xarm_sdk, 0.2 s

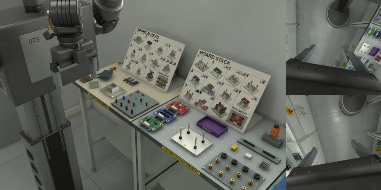R 356 -507 1313, 0 0 -100, 0 100 0, 110. L 313 -42 1346, 0 0 -100, 0 100 0, 110. Base. Camera 970 -430 1774, -59 60 -54, 72 70 -1
right.set_servo_cartesian([356.3, -506.7, 1313.3, 179.9, 0.1, 180.0])
right.set_gripper_position(850)
left.set_servo_cartesian([312.5, -41.6, 1346.4, 179.9, 0.1, -180.0])
left.set_gripper_position(850)
base.move(0.0, 0.0, 0.0)

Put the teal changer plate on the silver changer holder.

right.set_servo_cartesian([358.1, -505.5, 1313.2, 180.0, 0.0, 180.0])
left.set_servo_cartesian([314.4, -40.4, 1346.0, 180.0, 0.0, -180.0])
base.move(0.1, 0.0, 2.5)
